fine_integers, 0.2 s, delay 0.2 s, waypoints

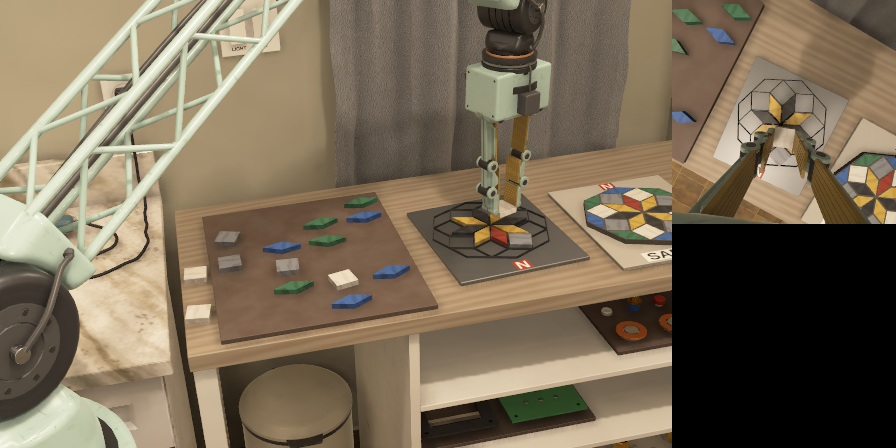R 944 273 80, -2 0 -100, 100 -2 -2, 38. Camera -43 -733 792, 47 74 -48, 83 -56 -6
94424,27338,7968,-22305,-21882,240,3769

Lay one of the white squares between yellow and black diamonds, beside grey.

98734,24427,5568,-21447,-22986,-35,3320
